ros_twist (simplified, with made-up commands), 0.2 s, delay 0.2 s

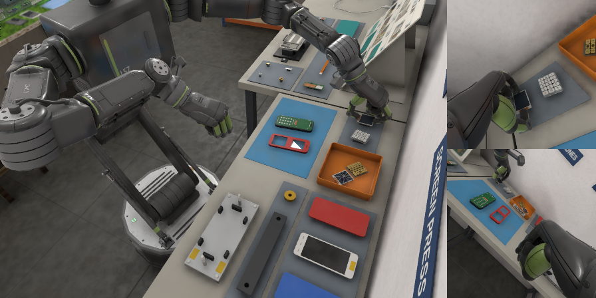R 401 -2 92, 16 8 -98, 89 43 17, 0, tips 21 44 81, 17 48 124, 6 44 75, -10 40 66, -23 39 60. L 652 337 13, 1 0 -100, -98 -21 -1, 22, tips 16 -21 106, 17 -72 107, 6 -43 68, -10 -40 61, -21 -40 55. Base. Camera 822 -403 655, -49 47 -73, 76 65 -9

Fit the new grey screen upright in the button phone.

right_twist: {linear: {x: 0.000, y: 0.000, z: 0.000}, angular: {x: 0.00, y: 0.00, z: 0.00}}
right_gripper: {position: 0.000}
right_thumb: {thumb_x: 0.000, thumb_y: 0.000, thumb_z: 0.000}
right_index: {index_x: 0.000, index_y: 0.000, index_z: 0.000}
right_middle: {middle_x: 0.000, middle_y: 0.000, middle_z: 0.000}
right_ring: {ring_x: 0.000, ring_y: 0.000, ring_z: 0.000}
right_little: {little_x: 0.000, little_y: 0.000, little_z: 0.000}
left_twist: {linear: {x: 0.000, y: 0.001, z: 0.024}, angular: {x: 0.00, y: 0.00, z: 0.00}}
left_gripper: {position: 0.007}
left_thumb: {thumb_x: 0.001, thumb_y: -0.005, thumb_z: -0.004}
left_index: {index_x: 0.000, index_y: 0.005, index_z: -0.004}
left_middle: {middle_x: 0.000, middle_y: 0.004, middle_z: -0.010}
left_ring: {ring_x: 0.002, ring_y: -0.003, ring_z: -0.010}
left_little: {little_x: 0.000, little_y: 0.000, little_z: 0.000}
cmd_vel: {linear: {x: 0.000, y: 0.000}, angular: {z: 0.00}}
